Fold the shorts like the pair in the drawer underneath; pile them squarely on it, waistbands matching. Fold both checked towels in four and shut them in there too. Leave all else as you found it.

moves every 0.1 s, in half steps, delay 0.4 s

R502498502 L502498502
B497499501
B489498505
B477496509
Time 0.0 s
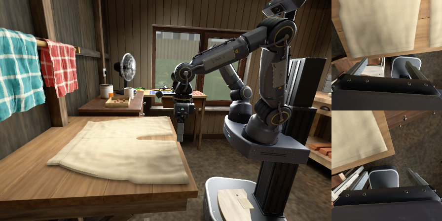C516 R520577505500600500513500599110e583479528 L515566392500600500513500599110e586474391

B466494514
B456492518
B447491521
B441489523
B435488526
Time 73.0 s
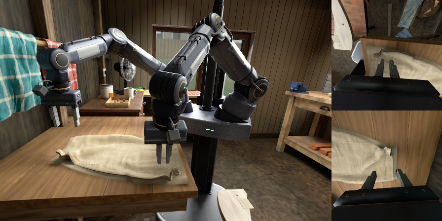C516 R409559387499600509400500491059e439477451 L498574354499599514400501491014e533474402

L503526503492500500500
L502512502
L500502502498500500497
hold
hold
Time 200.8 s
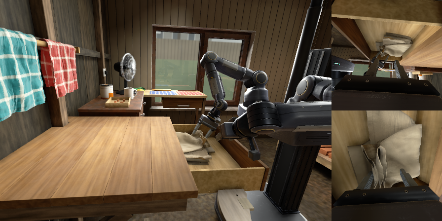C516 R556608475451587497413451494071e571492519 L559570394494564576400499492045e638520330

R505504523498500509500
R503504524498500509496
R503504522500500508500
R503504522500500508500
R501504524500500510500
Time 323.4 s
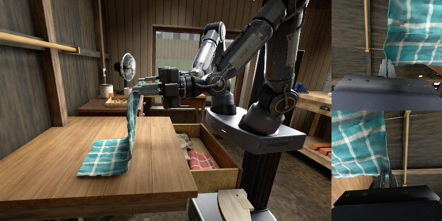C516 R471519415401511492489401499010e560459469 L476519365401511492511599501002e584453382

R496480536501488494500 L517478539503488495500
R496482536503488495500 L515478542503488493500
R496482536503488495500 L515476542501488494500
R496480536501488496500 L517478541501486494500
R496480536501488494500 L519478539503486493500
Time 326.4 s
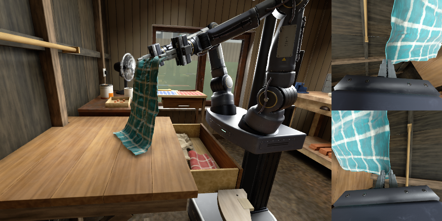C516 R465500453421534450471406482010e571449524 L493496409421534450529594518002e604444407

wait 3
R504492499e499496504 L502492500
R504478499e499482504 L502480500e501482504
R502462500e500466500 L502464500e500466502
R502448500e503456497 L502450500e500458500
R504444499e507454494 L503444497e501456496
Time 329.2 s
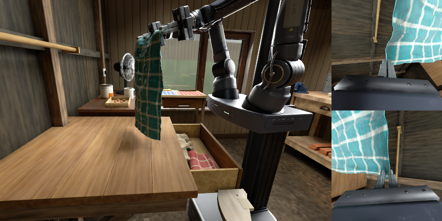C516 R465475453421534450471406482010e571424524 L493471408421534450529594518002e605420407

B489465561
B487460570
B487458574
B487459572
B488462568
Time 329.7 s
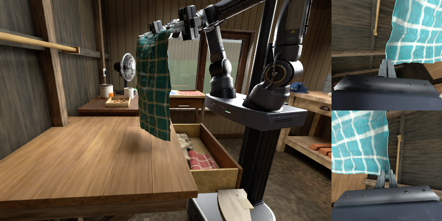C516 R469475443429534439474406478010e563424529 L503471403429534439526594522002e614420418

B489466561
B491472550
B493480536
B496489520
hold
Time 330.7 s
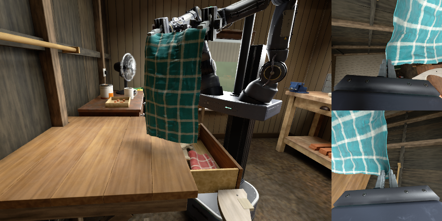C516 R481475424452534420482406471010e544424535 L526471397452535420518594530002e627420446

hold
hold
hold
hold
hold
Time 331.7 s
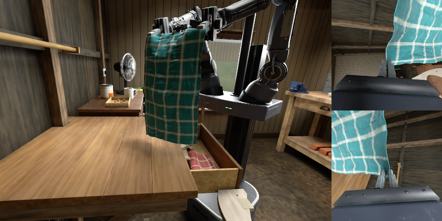C516 R481475424452534420482406471010e544424536 L526471397452534420518594529002e627420446

R498498502500496500500 L502498510500496500500
R493498508500492500500 L500498520502492500500
R488500511502488500500 L499500531502488500500
R488496513502486500500 L498500537502486500500
R486496513500484500500 L499498541500484500500
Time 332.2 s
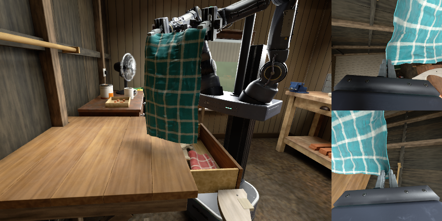C516 R481475425453535419482406470010e543425536 L526471398453535419517594530002e626420447

R485496516500484500500 L499498543502484500500
R485496518500484500500 L499500543502484500500
R489494515500482500500 L499500543502482500500
R489496515502482500500e477516515 L500500545502482500500
R489498515502482500500e483512508 L497500544502482500500
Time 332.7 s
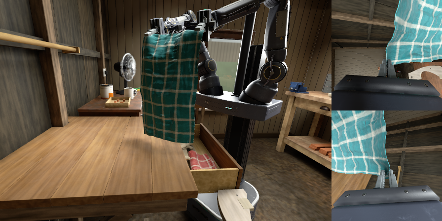C516 R477475428463536414486407467010e534430544 L525471407463536414514593533002e620421454

R490498512502482500500 L499500543502482500500
R491500514500484500500 L499500543502484500500
R493500514500484500500 L499500543502484502500
R494500511502484500500e485510499 L499500543502482502500
R492500512502482500500e489506494 L497502542502482500500
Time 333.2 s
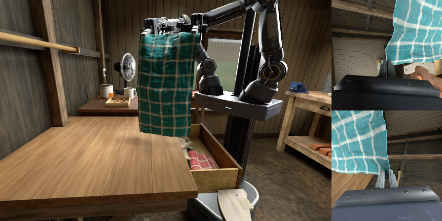C516 R473475432478537410491407464010e528434549 L524472419478537410509593536002e611424463

R494502511502482500500 L497502542502484500500
R495504513502484500500 L497504542502484502500e467524536
R495504513502484500500 L497504544502482502500
R497504513502484502500e484510493 L498506546502482500500
R497506513502484502500e485508489 L497506544502484500500
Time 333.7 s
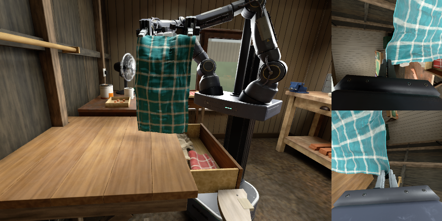C516 R470476435493539408497408461010e524437549 L523472432493539408503592539002e602429471

R500504508500486500500e487506488 L497506535500486500500
R502504508500488500500e488506490 L499504525500490502500
R503500503 L501502514500494502500
hold
hold
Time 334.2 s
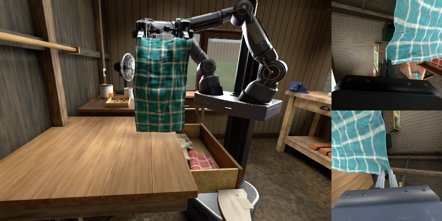C516 R469477439505540409502408460010e520439547 L521474442505540409498592540002e594436479

R504498499500500500500
L504498499
hold
hold
L503496497
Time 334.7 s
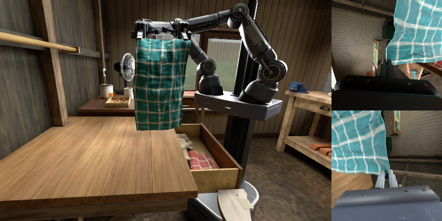C516 R469477439507540409503408460010e519440547 L521474444508540409496592540002e592437480

R503498497
hold
hold
hold
hold
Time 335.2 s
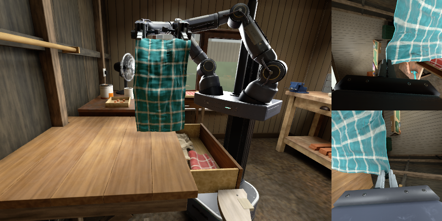C516 R469477439508540409503408460010e519440547 L521474443507540409496592540002e592437480

hold
hold
hold
hold
hold
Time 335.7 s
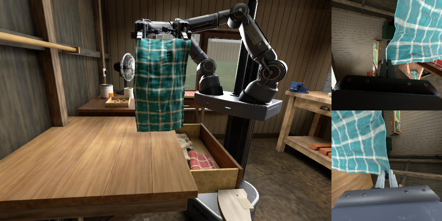C516 R469477439508540409503408460010e519440547 L521474443507540409496592540002e592437480

hold
hold
hold
hold
hold
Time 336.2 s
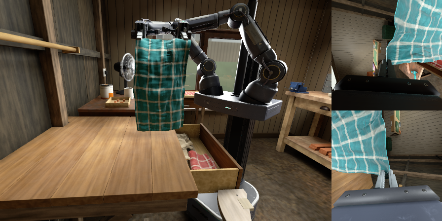C516 R469477439508540409503408460010e519440547 L521474443507540409496592540002e592437480

hold
hold
hold
hold
hold
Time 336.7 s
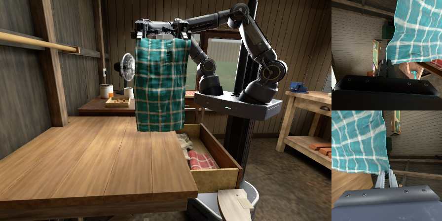C516 R469477439508540409503408460010e519440547 L521474443507540409496592540002e592437480

hold
hold
hold
hold
R504504499 L506508499
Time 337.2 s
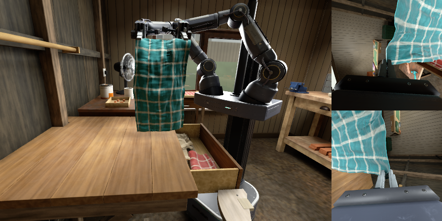C516 R469477439508540409503408460010e519440547 L521474443507540409496592540002e592437480

R504514499e499500494 L505516497
R505522495e497500488 L505524495502500500500
R504524491 L505528493
R504526489502500502500 L506530489
R505526485504500501500 L505526485504498501500
R506524478506500501500 L506524478506498501500
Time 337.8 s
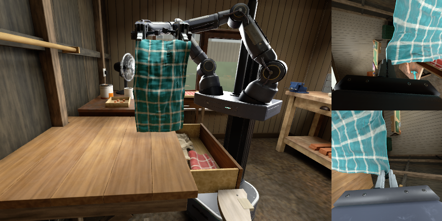C516 R469480439508540409503408460010e519440546 L521476443508540409497592540002e592437480

R507522474e492500473 L506522472506500501500
R508518472504500501500 L506520470504500501500
R508518470504500501500 L506518470504500501500
R504520471506500501500e491504467 L506520470504500501500
R504520471e493502467 L506520472506500501500
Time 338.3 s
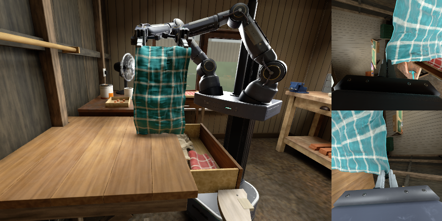C516 R469487434508543410504410457010e517441541 L522484439508543410497590543002e591437477

R506520472504500501500e495502466 L506520472506500501500
R507520474504500501500e495502468 L507520474
R505520474504500501500 L507522474504500501500
R505522474504500501500 L505522474507500503500
R505524476506502501500e494506471 L505524474506500501500e498500490
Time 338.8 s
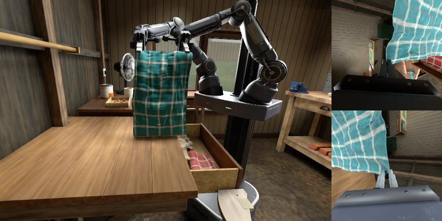C516 R470492427508547412504412453010e515441533 L522490431508547412496588547002e591435473

R507522476e499502466 L505522476506500501500e496500493
R507522476504500501500 L507522476506500501500
R505522474506500501500 L505522474506500501500
R505522474506500501500 L505524474504500501500
R505522474504500501500e498506464 L505524476504500501500
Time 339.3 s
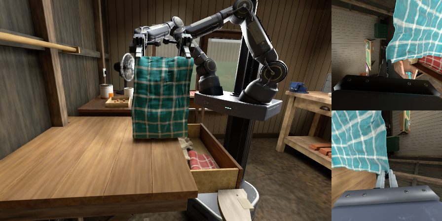C516 R470499420507551414505414449010e514442526 L523496424508551414496586551002e590435470

R505522476504500501500 L507522476506500501500
R507522476506500501500 L507522476506500501500
R505522476e499510466 L505524476507500503500
R505522476504500501500e502508463 L505522476
R505512485e503504475 L505514485
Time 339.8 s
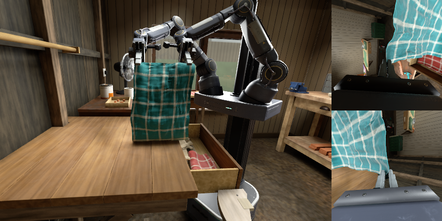C516 R471505413507555417505416445010e513443518 L523502418508555417496584555002e589434466

L503504495502500500500
L502498502
hold
hold
hold
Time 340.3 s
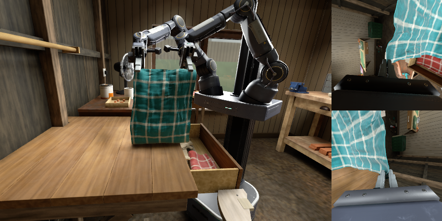C516 R471510408507558419506419442010e514445511 L524508413508558419495581558002e588435463

hold
R504508489502500500500 L504508491502500502500
R504518481504500499500 L506518480504500501500
R507524474506500501500 L506524472506500501500
R505524474 L505524474
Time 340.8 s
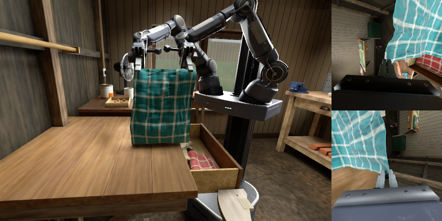C516 R471510408507558419506419442010e514445511 L524507413508558419495581558002e588435463

R505522476504502501500 L505524476504500501500
R505522476504500501500e506512460 L505522476506500501500e492504490
R507522474506500501500 L507522474506500501500
R507522474506500501500 L505524476506502501500
R505522476 L505524476506500501500
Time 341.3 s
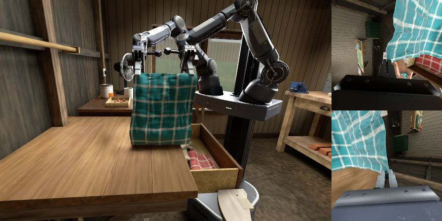C516 R472516402507561421505421439010e513448505 L524513407507561421495579561002e586435459

R503522477504500501500 L505522476506500501500
R505522474504500501500 L505522476504500501500
R505522476504500501500 L505522474504500501500
R505524476504500501500e509520459 L505522474506500501500
R505522476504500501500 L505522476506500501500
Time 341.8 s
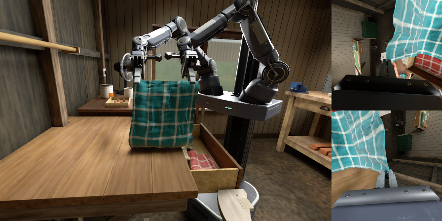C516 R472523396507565425506424435010e514451495 L525520400507566425495575565002e584436455

R507520474506500501500 L505524476506500501500
R503520477 L503524477504500501500
R503522477504502501500 L505522476504500501500
R505524476504502501500 L505522476506500501500
R505522476504500501500 L505522476506500501500e489510486
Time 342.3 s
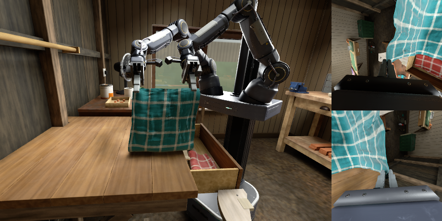C516 R473529389507569428506428431010e516456486 L526526393507569428495572569002e582438450

R503524477506500501495 L503522477504500501500
R503522477e512532463 L504522479504500501500
R506520478504500501500 L506522478504500501500
R506516482 L504518481504500501500
R503510487502500502500 L503510487504500501500
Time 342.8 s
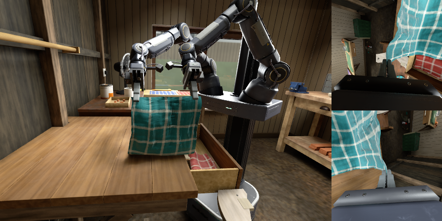C516 R473535383506572431506430428002e517463479 L526532388507572431494569572002e580440446

R501504496502500500500 L501504496
L502500500
hold
hold
hold
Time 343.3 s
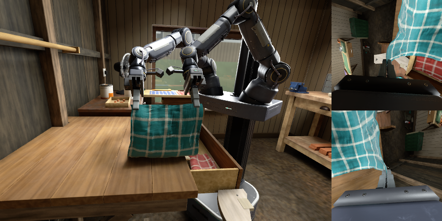C516 R474540378506574433506433426002e519468473 L526537383506575434494567574002e579441442

hold
hold
R501498504 L501500504
hold
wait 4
R502502508 L501502506
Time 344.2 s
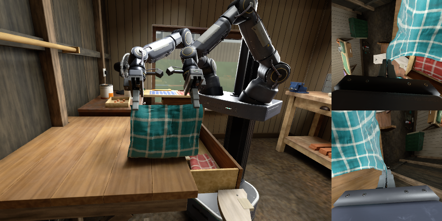C516 R474539379506574433506433426002e519468473 L526537383506575434494567574002e579441442

R501506514 L501506514
R499510523502500502500 L499512523
R498512527 L497516525
R498516529 L498518527502500500500
R498516529502500500500 L500516527
R498514529 L500516527502502502500
R500516529 L500518527
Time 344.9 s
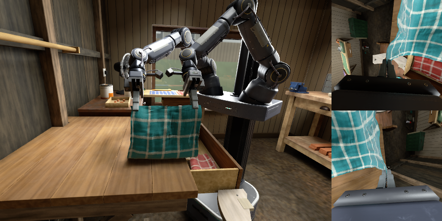C516 R473542383505575434507434425002e518466475 L526539387506574434494567574002e577442444

R500516529 L500518527
R500516527 L500518527e484512520
R500516527 L499518525
R500518527 L500518527
R500518527 L501518524
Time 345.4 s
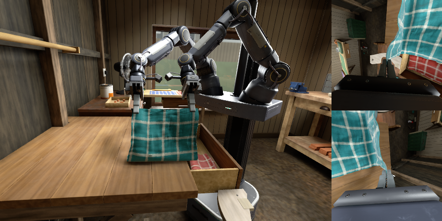C516 R472546390506575434507434425002e516464479 L525544394505575434494566575002e575444447

R500518527 L501520524
R498518527 L499520525500500500500
R499516525 L499520525
R499518525 L499520525498500500500
R501518524498500500500 L501518524
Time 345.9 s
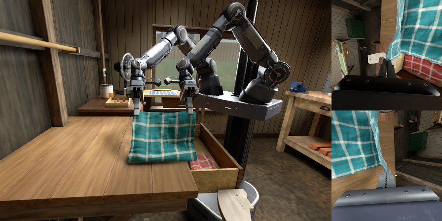C516 R472551397506575434507434425002e513463483 L525550400505575434494566575002e572447452

R500518527 L501520524
R500518527 L501520524
R499518525 L499520525e488518519
R499518525 L499520523
R499518525 L499520523500500500500
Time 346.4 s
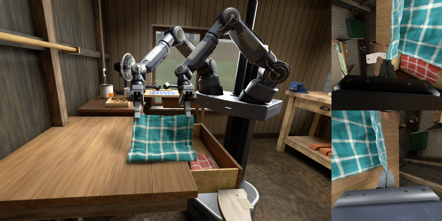C516 R471557403505575434507433426002e510463487 L524555407505574433494567574002e569450456

R501520524 L501520522
R501520522498500500500 L501520522
R501518522 L503520522498500500500
R501518522e480514523 L501522522
R501518522e482514522 L501522522
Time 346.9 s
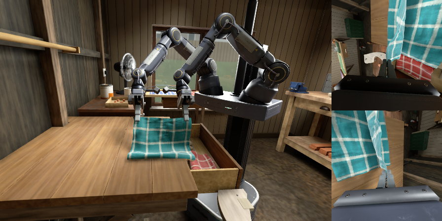C516 R470562410506575434507433426002e506465491 L523561413506574433494567574002e567455461

R499520525500500498500e483516518 L501520522
R501520522498500498500e485514516 L501520522500500500500
R503520522 L500522520498500500500
R501522522 L502522520
R501522522 L501522522
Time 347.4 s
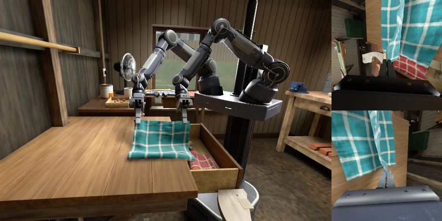C516 R470568416506574433506433426002e502468497 L523567419506573432494568573002e564459465

R501520522498500500500 L501522522500500500500
R501520522 L501522522e493526522
R501520522 L503522522498500500500e493526522
R502520520498500500500 L501520522e494524518
R500520520 L500520520498500500500
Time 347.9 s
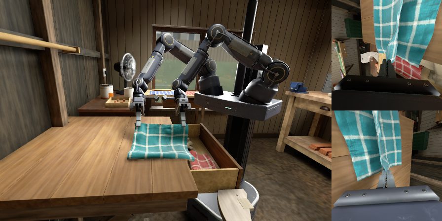C516 R469574422506573431506431428002e498471502 L522574425506572431494569572002e562465469

R499520523496500501500 L501522522498500500500
R501516522496500499500 L503520522496500501500
R503518522496500499500 L502520520496500499500
R502518520496500499500 L502520520496500499500
R501516516496500501500 L501516516496500501500
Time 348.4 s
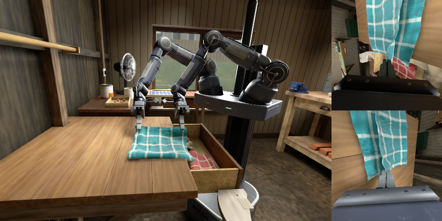C516 R469579427506571430506430429002e495475507 L522579430506571430494570571002e561471475

R503510512496500501500 L501508512
L501504506
L502502502500500500500
hold
hold
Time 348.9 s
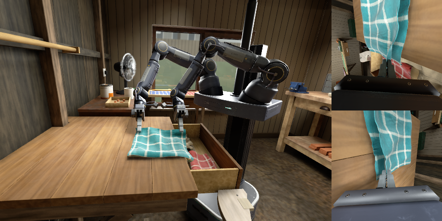C516 R469584433506568427506427432002e492480513 L522584435506568427494573568002e560477479

hold
hold
hold
R502498500500500500518 L504498499500500500518
hold
hold
L502498500
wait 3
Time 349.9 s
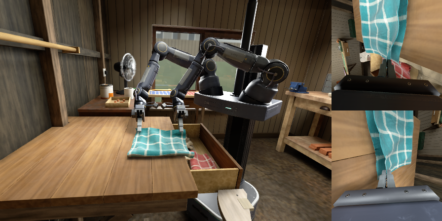C516 R468584432506568427506427432002e491481513 L522584435506568427495573568006e560477479

hold
hold
hold
R504498499
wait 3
R502490508 L502492508
R501482516500500500503 L501484514500498500503
R499472525 L499474523
R500466529500500502506 L500468527500500500506e511484514
R501462531 L500464529
